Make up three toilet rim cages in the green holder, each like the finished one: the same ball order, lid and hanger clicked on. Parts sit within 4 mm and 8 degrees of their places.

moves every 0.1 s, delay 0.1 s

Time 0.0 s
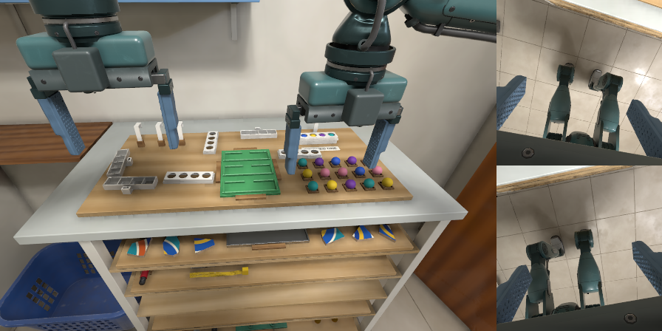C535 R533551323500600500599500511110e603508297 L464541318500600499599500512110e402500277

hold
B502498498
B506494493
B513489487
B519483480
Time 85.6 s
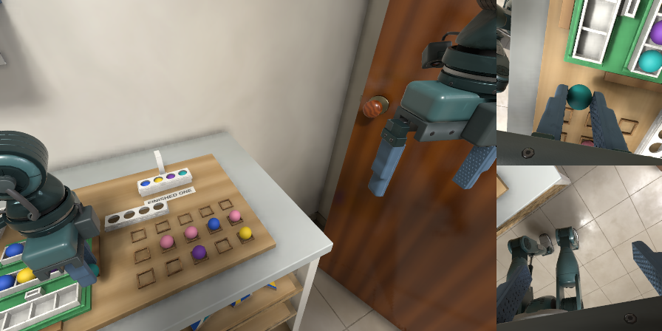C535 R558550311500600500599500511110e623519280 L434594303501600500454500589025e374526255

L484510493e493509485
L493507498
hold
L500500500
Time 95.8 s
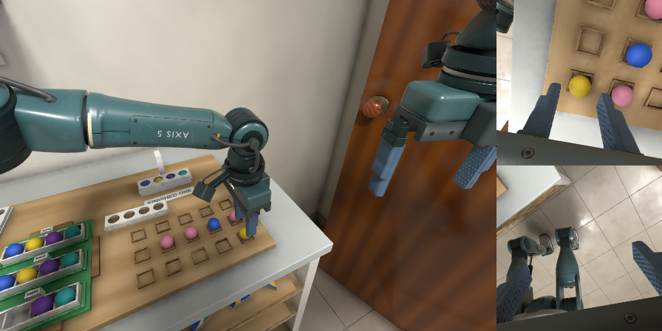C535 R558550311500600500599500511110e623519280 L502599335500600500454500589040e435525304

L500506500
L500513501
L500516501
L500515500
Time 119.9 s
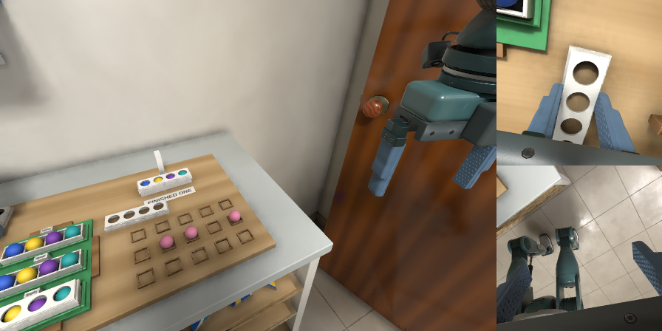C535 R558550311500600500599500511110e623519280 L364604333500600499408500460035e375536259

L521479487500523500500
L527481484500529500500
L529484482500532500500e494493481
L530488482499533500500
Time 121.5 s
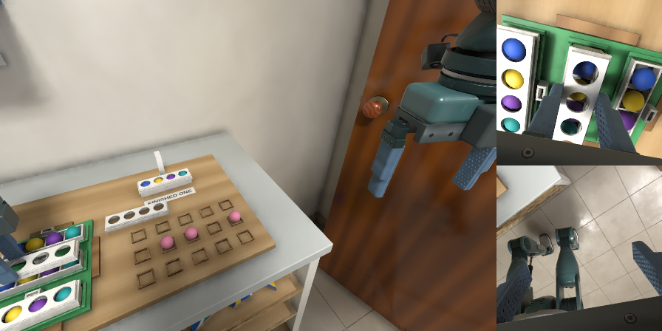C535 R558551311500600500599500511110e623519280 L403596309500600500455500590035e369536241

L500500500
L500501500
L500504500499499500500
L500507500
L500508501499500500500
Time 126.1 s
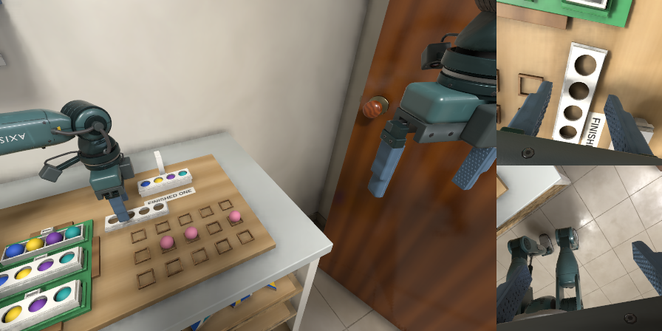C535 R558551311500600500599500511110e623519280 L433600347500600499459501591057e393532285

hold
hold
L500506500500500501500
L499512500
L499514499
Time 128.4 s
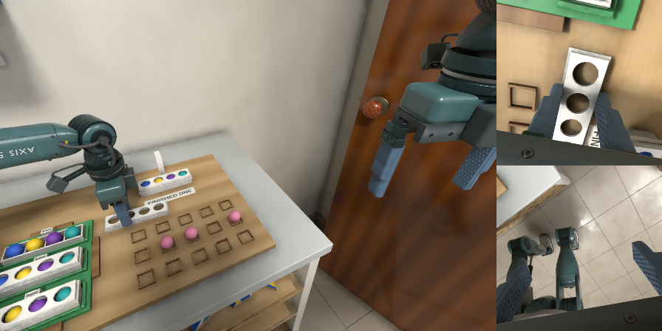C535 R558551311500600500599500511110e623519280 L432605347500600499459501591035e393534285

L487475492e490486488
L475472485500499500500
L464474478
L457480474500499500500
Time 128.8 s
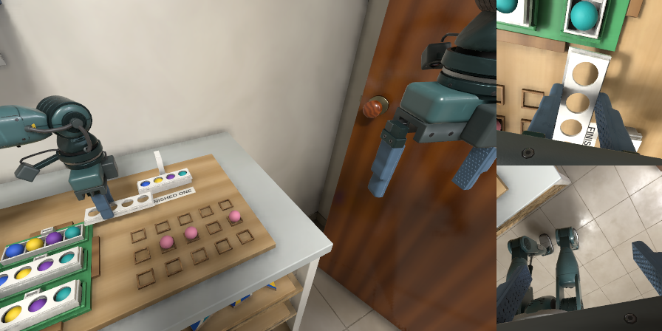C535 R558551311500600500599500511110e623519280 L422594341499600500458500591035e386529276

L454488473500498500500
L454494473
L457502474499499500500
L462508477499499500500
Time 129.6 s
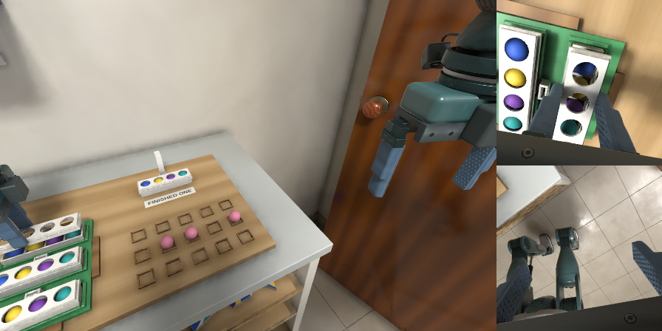C535 R558551311500600500599500511110e623519280 L395596325500600500455500589035e373533253

hold
hold
L500504501
L499507501499500501500
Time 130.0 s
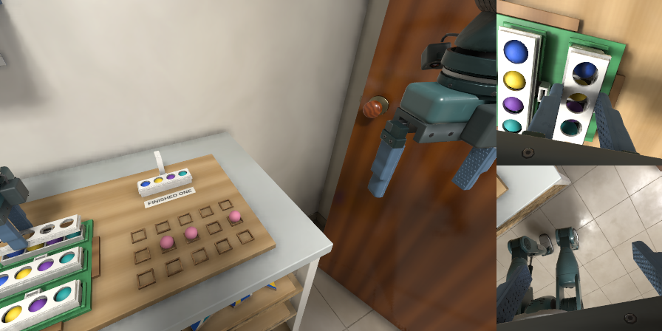C535 R558551311500600500599500511110e623519280 L395597325500600500455500589035e373533254

L499508500
L500507500
L500506500
L500506500
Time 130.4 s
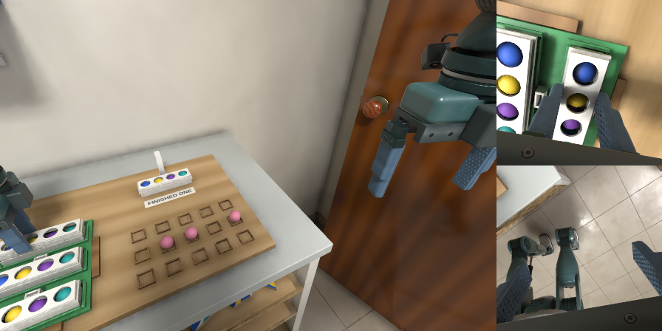C535 R558551311500600500599500511110e623519280 L395600325499600499455500589035e373534255

L500508500
L500510500
L500514499
L500517499
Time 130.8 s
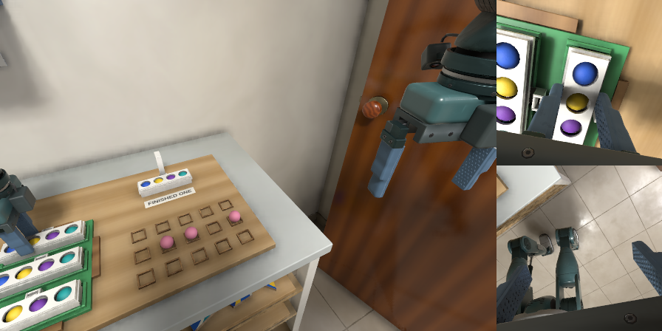C535 R558551311500600501599500511110e623519281 L394602326499600500455499589036e373534255

L500517499
L500516499
L500511499
L500505499
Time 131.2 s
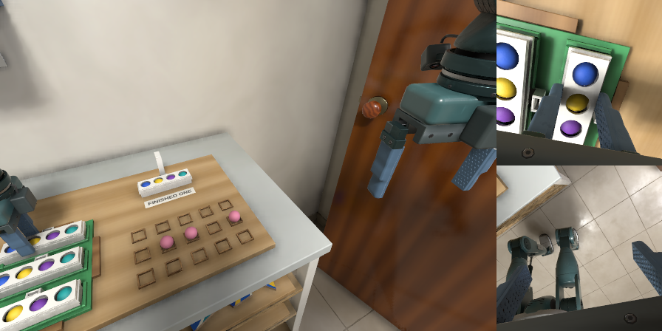C535 R558551311500600500599500511110e623519280 L395602326499600500455500589035e373534255

L500499499
L500494499
L500493500
hold
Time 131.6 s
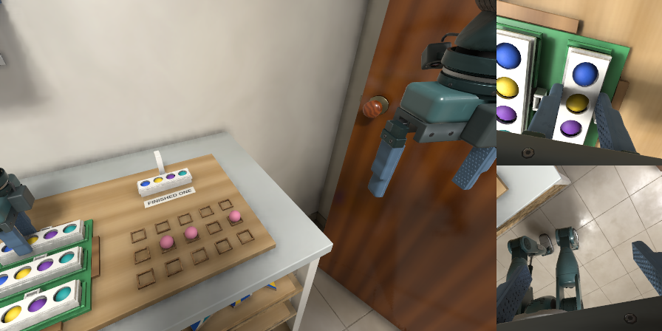C535 R558551311500600500599500511110e623519280 L395600325499600499455501589035e373534255

hold
hold
L500502500
L500505500500500500513
hold
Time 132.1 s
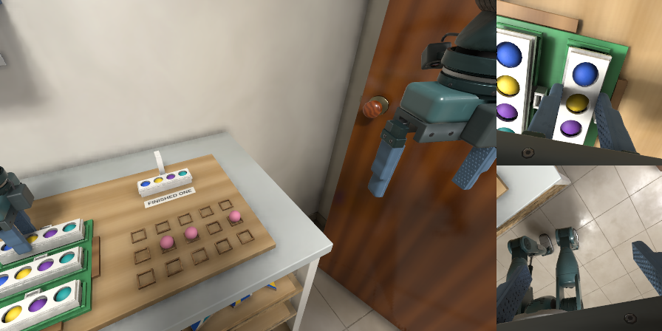C535 R558551311500600500599500511110e623519280 L395600325499600499455501589035e373534255

L500502500
hold
hold
hold
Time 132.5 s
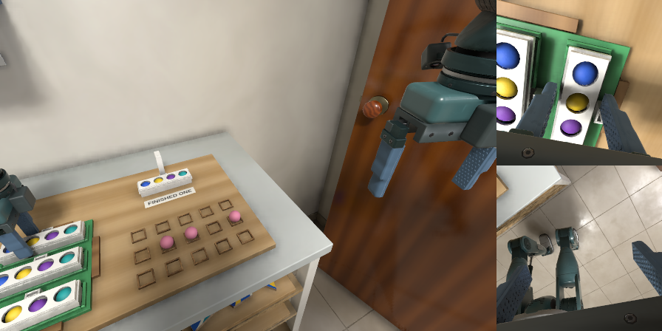C535 R558551311500600500599500511110e623519280 L395601325499600499455500589048e373534255

L500492500
L499484500500503500489
L497480500500513500500
L494481499499523500500
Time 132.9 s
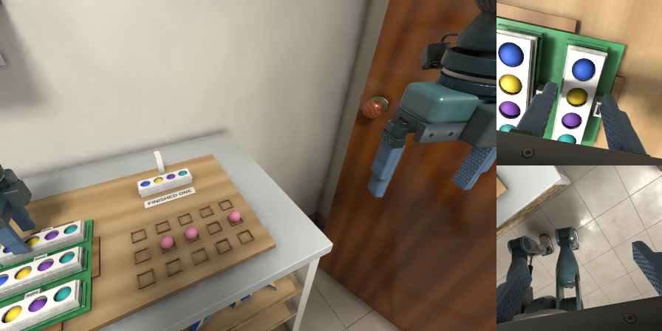C535 R558551311500600500599500511110e623519280 L394595325499600499468501595037e373533254

L492483499499529501500
L491486500500532501500e500493497
L490488500500534501500e499495495
L491490500500534501500
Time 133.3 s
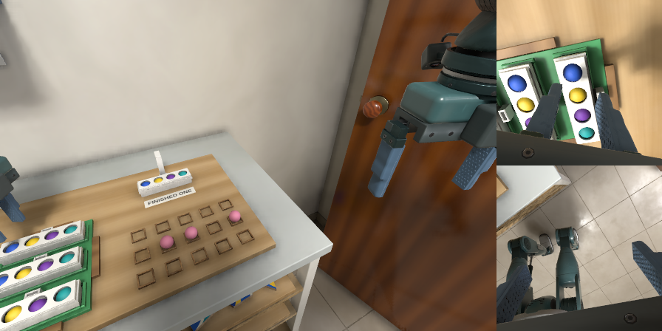C535 R558551311500600500599500511110e623519280 L390589325498600500509500600037e373531252

L491492499500535502500
L491492500500534501500
L491493500500534501500
L491494500501534501500
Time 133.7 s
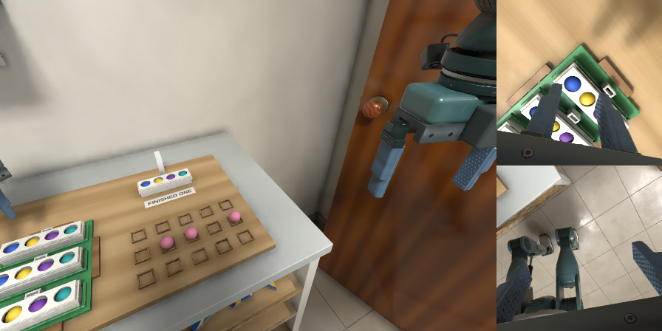C535 R558551311500600500599500511110e623519280 L386585325496600502558501581037e372532250

L492495500501531501500
L492496500500528501500
L494499500500522501500
L497501500500514500500
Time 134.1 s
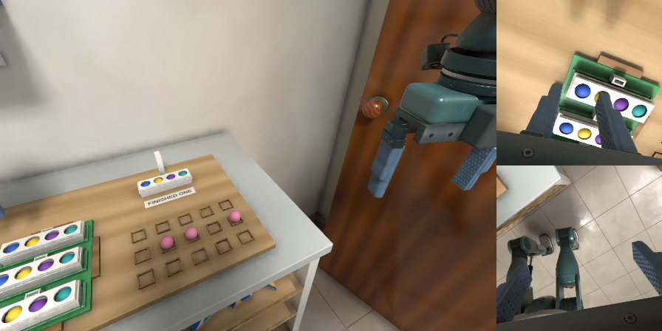C535 R558551311500600500599500511110e623519280 L383584325497600504586501551037e371533249

L499501500500507500500
hold
hold
L500500500500500500500
B499503500
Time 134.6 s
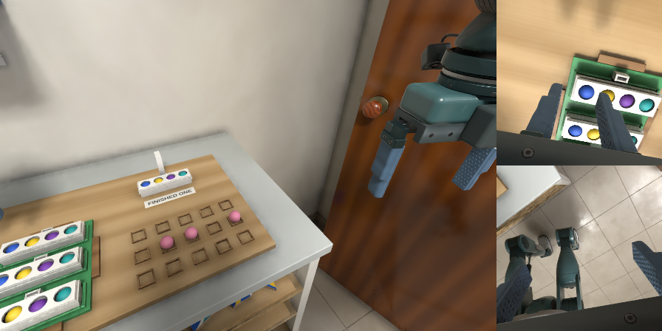C535 R558551311500600500599500511110e623519280 L383584325497600505589501545037e371533248

B498507500
B496512500
B494517500
B492521500
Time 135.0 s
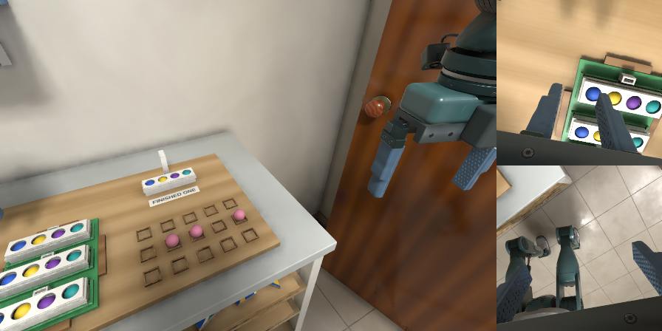C535 R558551311500600500599500511110e623519280 L383584325497600504589501545037e371533248

B491525501
B490529501
B489531500
B488534500
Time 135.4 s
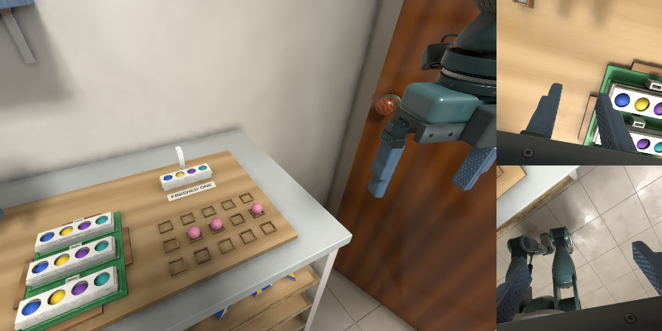C535 R558551311500600500599500511110e623519280 L383584325497600504589501545037e371533248

B487535501
B487536501
B488536500
B488536500
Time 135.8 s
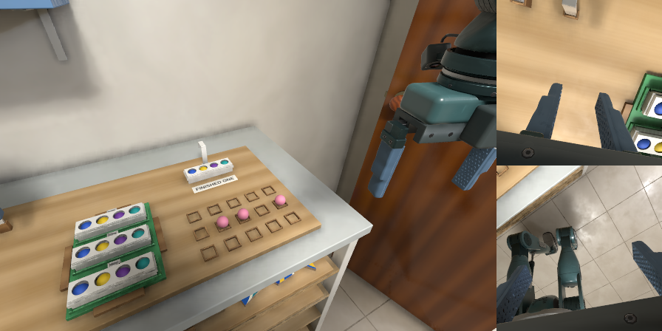C535 R558551311500600500599500511110e623519280 L383584325497600505589501545037e371533249

L500500500 B487535501
B488533501
B489531500
B491528500
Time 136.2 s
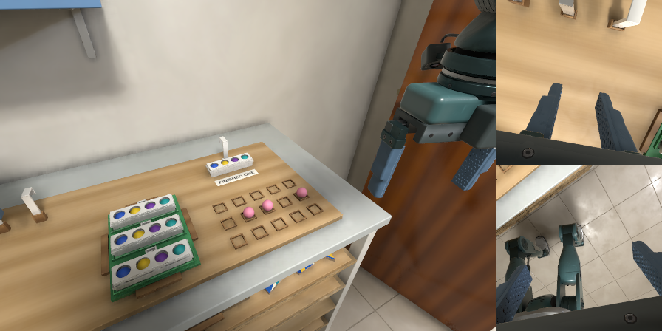C535 R558551311500600500599500511110e623519280 L383584325497600505589501545037e371533249

L500500500 B492524500
B493520500
B494515500
B496510501
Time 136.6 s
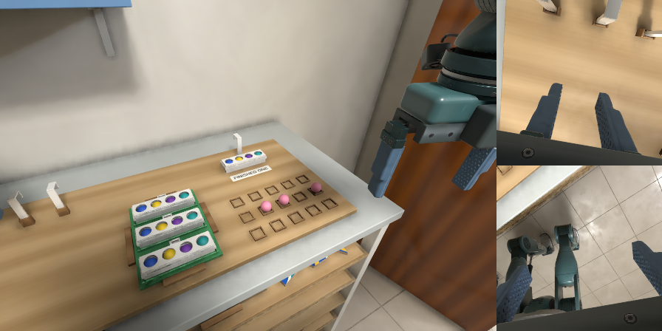C535 R558551311500600500599500511110e623519280 L383584325497600505589501545037e371533248

B498506501
hold
hold
hold
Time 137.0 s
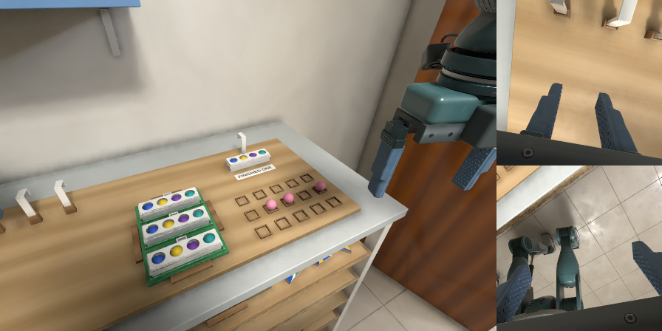C535 R558551311500600500599500511110e623519280 L383584325497600505589501545037e371533248

L500500505
L500501512
L500506520
L500511527500501500500
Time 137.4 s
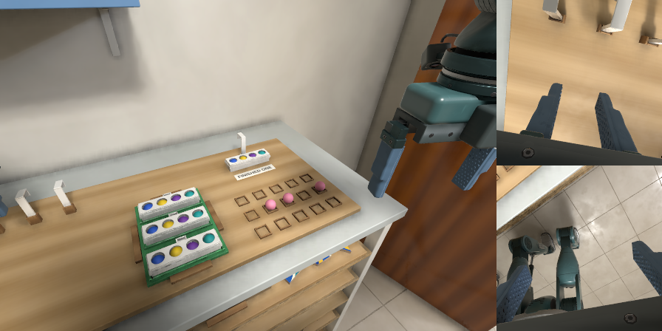C535 R558551311500600500599500511110e623519280 L383585330497600504589501545037e373532253

L500516529
L500518526
L500517517
L500513509501501500500
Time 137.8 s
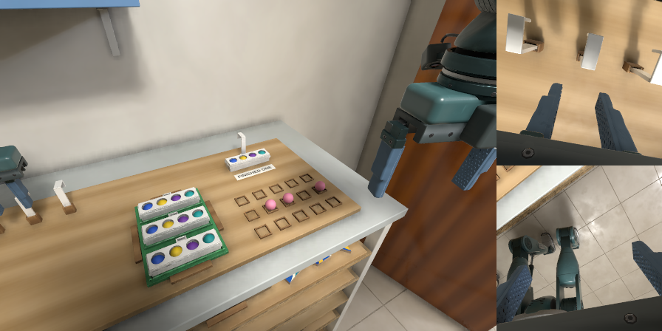C535 R558551311500600500599500511110e623519280 L383592341497600504590501544037e377534263

L500507503
hold
hold
hold
L497500503
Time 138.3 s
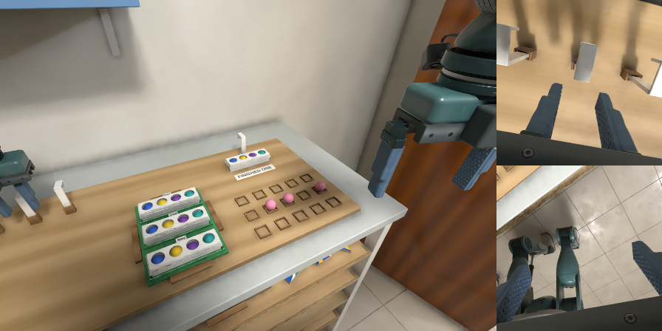C535 R558551311500600500599500511110e623519280 L383594341497600505590500544037e377534264

L495501507
L493503512500499500500
L491505513501499500500
L494507509
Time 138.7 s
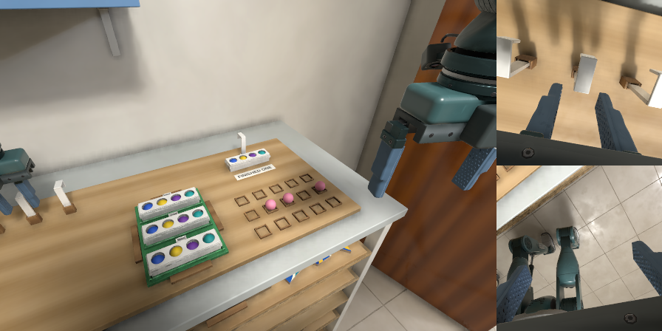C535 R558551311500600500599500511110e623519280 L380595345497600505590500545037e379535268

L498507504
L499505501
hold
hold
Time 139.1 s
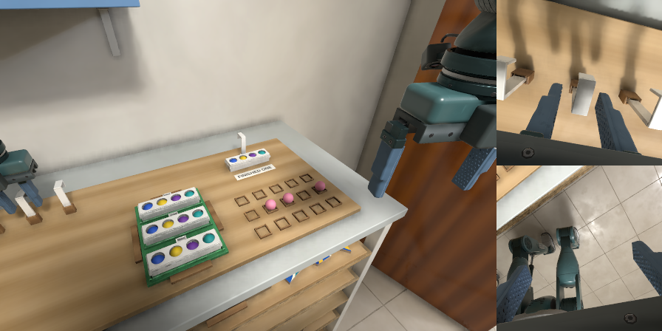C535 R558551311500600500599500511110e623519280 L379598347497600506590500545037e379536269

L500500500500500500471
hold
hold
hold
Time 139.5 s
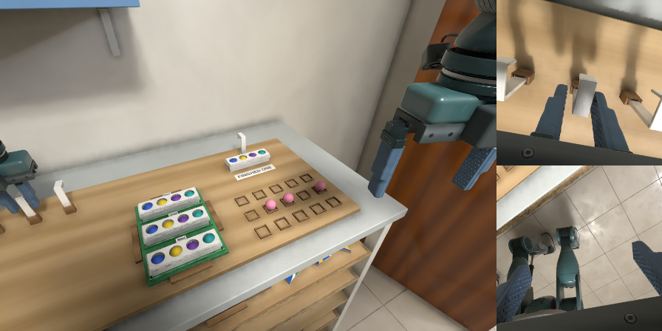C535 R558551311500600500599500511110e623519280 L379598347497600506589500545018e379536269

hold
hold
L500500500500500500495
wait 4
L500492500
L501484501
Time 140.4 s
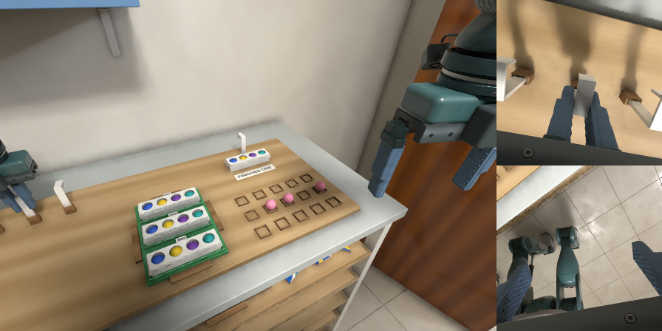C535 R558551311500600500599500511110e623519280 L379597347497600506590500545013e380536269

L505479502
L512478503
L528481507e506488506
L541487509500500501500
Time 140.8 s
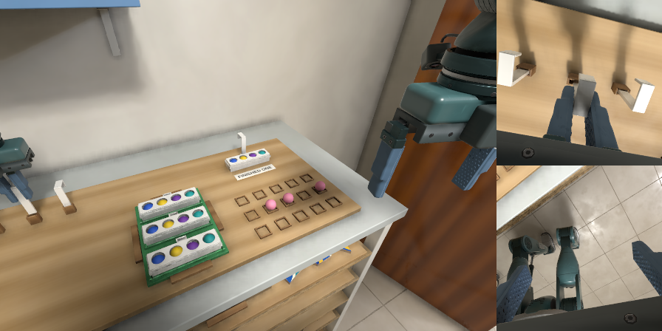C535 R558551311500600500599500511110e623519280 L383588348497600506589500545013e381531270

L549492511501500501500
L553494512
L554496512
L554499511
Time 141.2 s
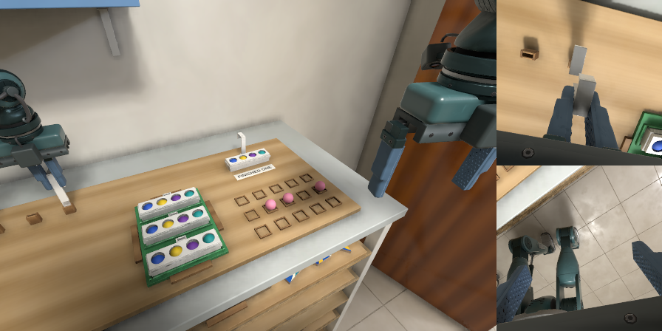C535 R558551311500600500599500511110e623519280 L405585353496600507590500545013e387529278

L554500511501501500500
L553501512e524495522
L554502512501500500500e528496524
L553503512e530498523
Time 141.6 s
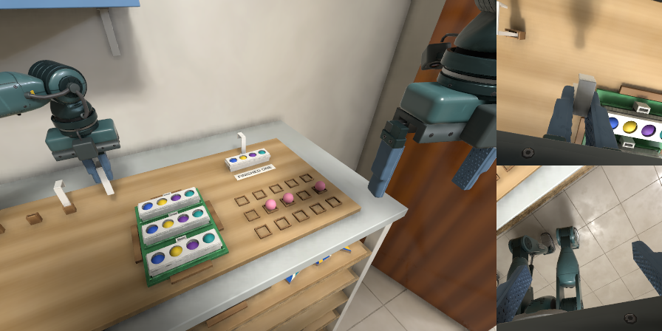C535 R558551311500600500599500511110e623519280 L429585358496600508590500544013e398527288

L549505511501500500500
L544507509
L533508507
L519507504
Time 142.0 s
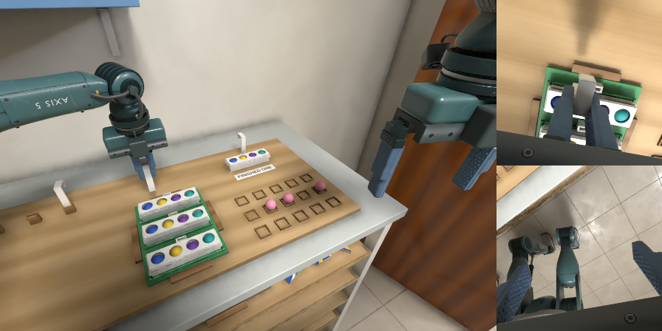C535 R558551311500600500599500511110e623519280 L449588362496600508590500544013e410528296

L508504502501500500500
hold
L500500500
L500500500
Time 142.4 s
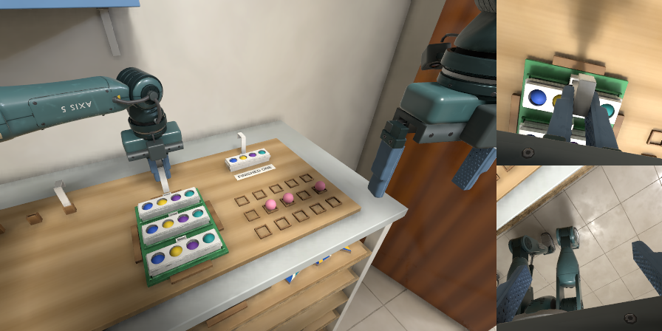C535 R558551311500600500599500511110e623519280 L453589363495599509590500544013e411529297

L500501500
L499503500
L499505500
L499506500
L499506500
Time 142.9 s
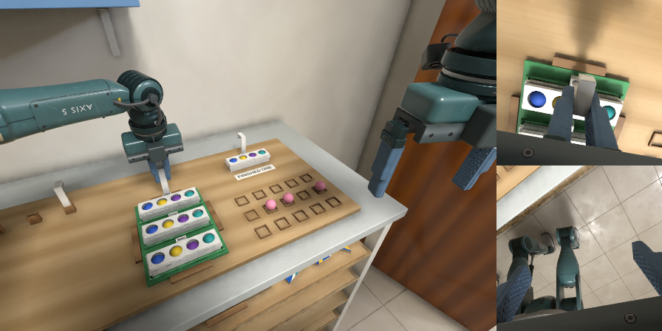C535 R558551311500600500599500511110e623519280 L452591363495599509590500544013e411530297

L500507501
L500508501
L500507500
L500507500
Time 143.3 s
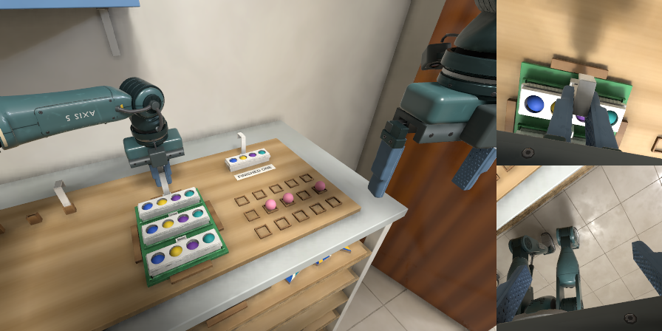C535 R558551311500600500599500511110e623519280 L452594363495599509590500544013e411531297

L500508500
L500509500
L500514500
L500517500
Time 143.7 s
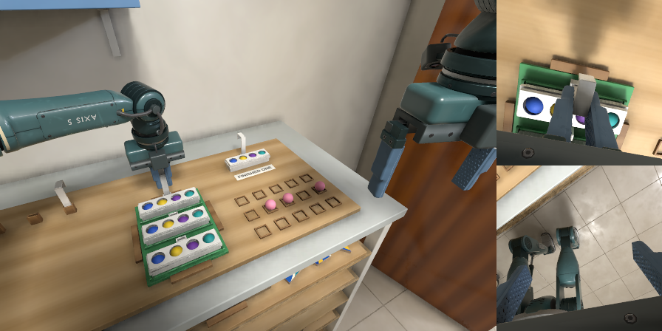C535 R558551311500600501599500511110e623519281 L452595364495599510590500544013e411532298

L500518500
hold
L499513500498500499500
L499507500
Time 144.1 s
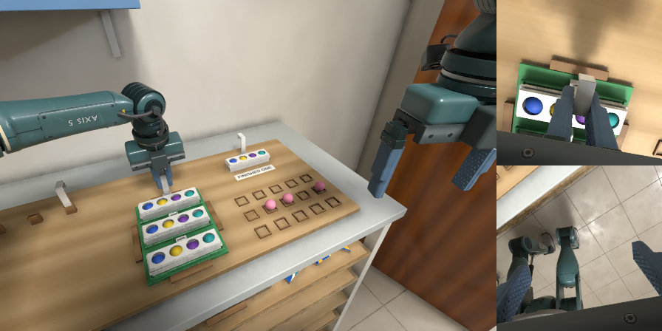C535 R558551311500600500599500511110e623519281 L452595364496599509590500544013e411532298

L500501499
L500496499
L500495500
L500496500
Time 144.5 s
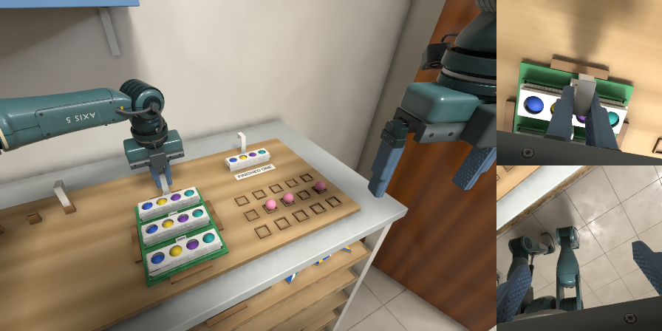C535 R558551311500600500599500511110e623519280 L452594363496600509590500544013e411531297

hold
hold
L500496500
L500492500
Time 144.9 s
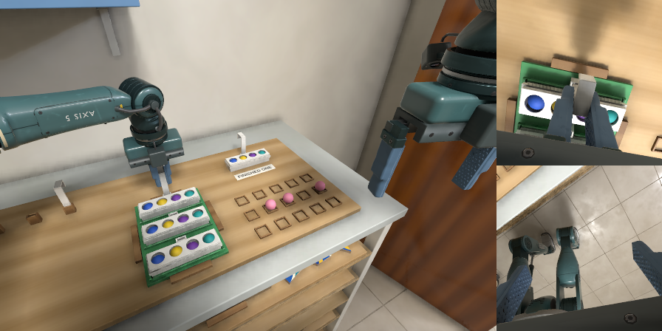C535 R558551311500600500599500511110e623519280 L452593363496600508590500544013e411531297

L500490500
L500491500
L500494500
hold
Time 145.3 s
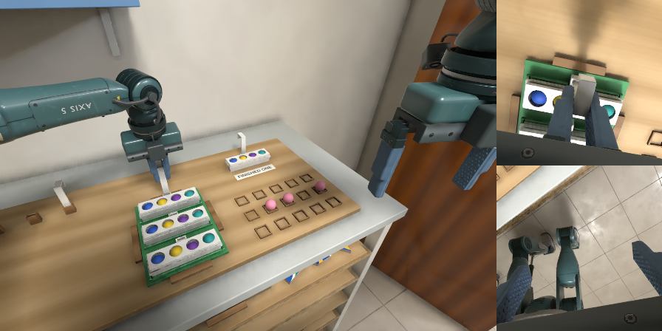C535 R558551311500600500599500511110e623519280 L452589363496600509590500544013e411529297

hold
hold
L500503500
L500506501
L500507501
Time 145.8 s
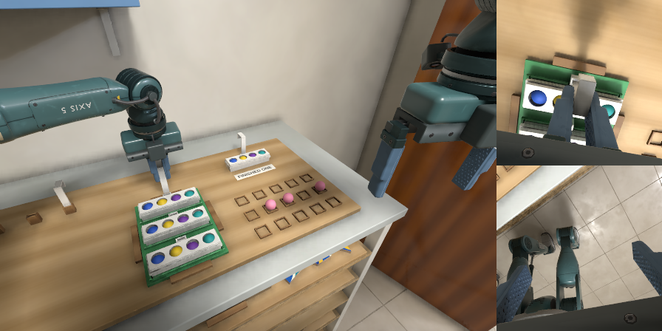C535 R558551311500600500599500511110e623519280 L452590363496600508590500544013e411530297

L500506500
L499507500
L499509500
L500509500
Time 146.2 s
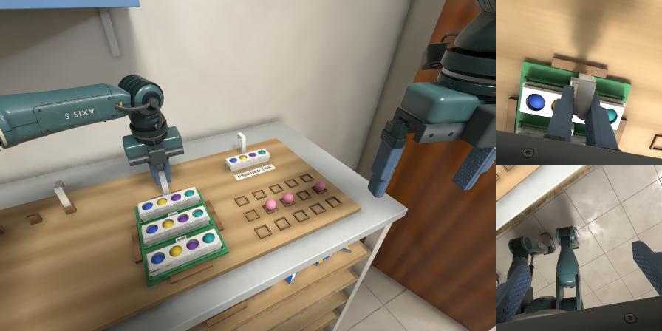C535 R558551311500600500599500511110e623519280 L452593363496600508590500544013e411531297

L501507500
L500508500
L500511500
L500517500
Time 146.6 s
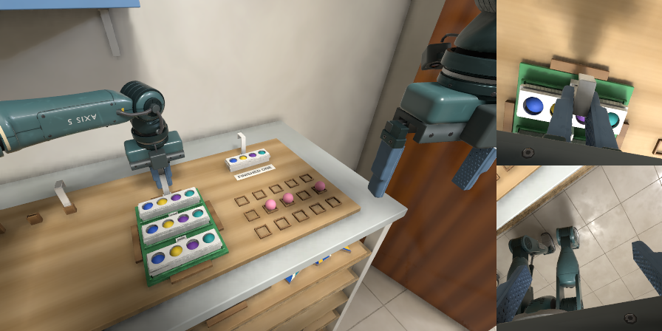C535 R558551311500600501599500511110e623519281 L452595364496599509590500544013e411532298

L500521500
L500522500
L500521500
L500514499
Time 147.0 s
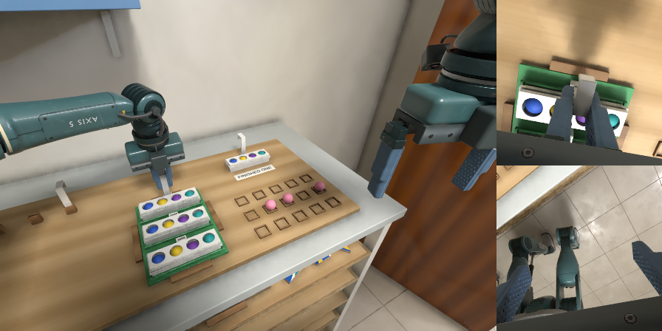C535 R558551311500600501599500511110e623519281 L452596364495599510589500545014e411533298

L500507499
L500500499
L501494499e502493500
L501493499
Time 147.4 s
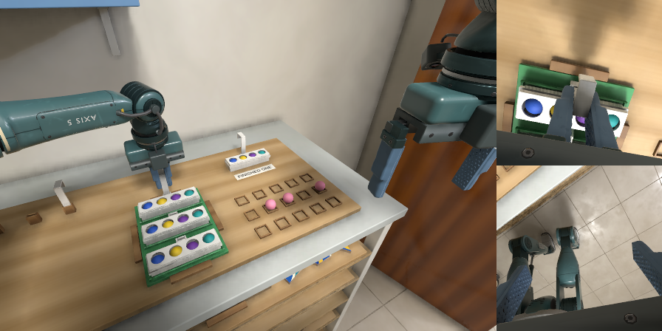C535 R558551311500600500599500511110e623519280 L452594363496600509590500545013e411531297

hold
hold
hold
L500503500
L500505500500500500519
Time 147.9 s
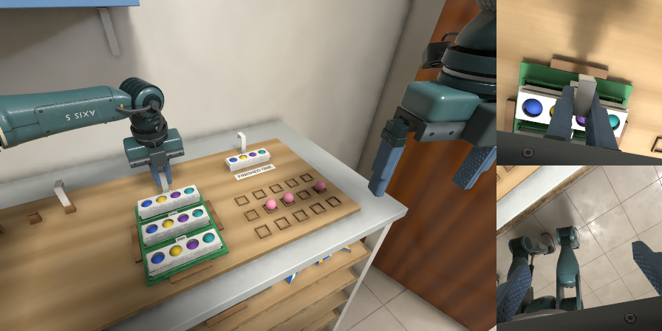C535 R558551311500600500599500511110e623519280 L452594363496600509590500544013e411531297

L499504500
L500503500
hold
hold
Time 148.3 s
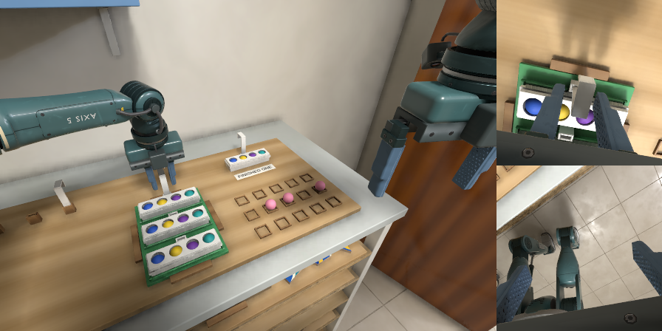C535 R558551311500600500599500511110e623519280 L452595363496600509590500544032e411531297

hold
L500493500
L500484500
L498475499
L493471498500500500506
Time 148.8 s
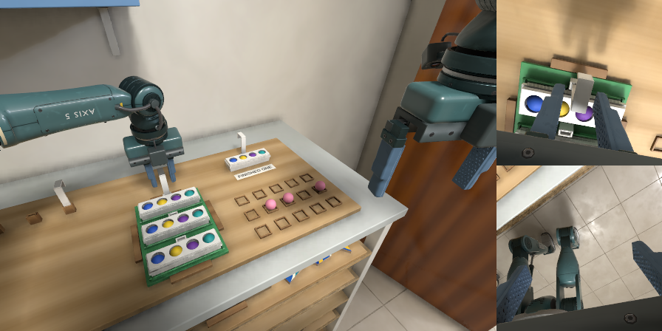C535 R558551311500600500599500511110e623519280 L452591363496600509590500544032e411528297

L480474494
L466482490499500500500
L455493488
L451501487499499500500
